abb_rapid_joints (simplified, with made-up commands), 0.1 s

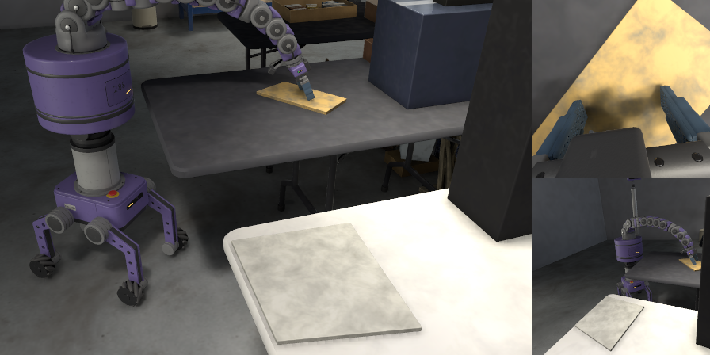R joints -13 28 -9 8 4 13 -4, 726 362 30, 34 23 -91, 56 -83 0, 94. Torso joints 56. Base. Camera 1235 -1427 780, -30 80 -52, 93 36 2
MoveAbsJ [-13.3,28.3,-9.3,7.8,3.7,13.2,-4.0], v10, fine, tool0;
g_MoveTo 94.0;
Set_torso [55.8];
Set_base [0.0,0.0,0.0];

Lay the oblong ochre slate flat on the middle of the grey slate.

MoveAbsJ [-12.3,27.2,-9.5,10.1,5.3,11.5,-4.1], v150, fine, tool0;
Set_base [-0.1,0.1,0.0];
